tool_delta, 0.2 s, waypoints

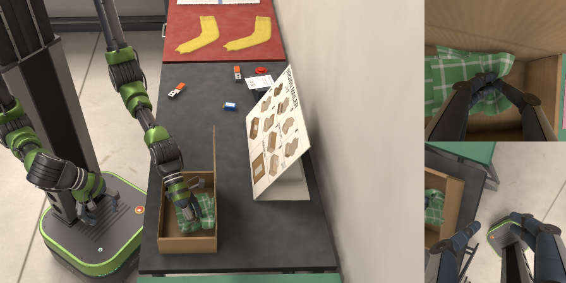R -326 999 700, 16 98 -6, -89 12 -43, 50, tips 0 -34 146, 12 33 147, -12 32 146. L -61 1101 754, 40 90 -17, 3 -20 -98, 0, tips 0 5 145, 12 -7 148, -12 -7 145. Base. Camera 1151, -1 71 70, 100 1 0

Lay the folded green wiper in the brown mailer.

R500500500500500500501t500500500i500500500m500500500 L490517518498499500500t500476486i500524487m500516492 B500500500
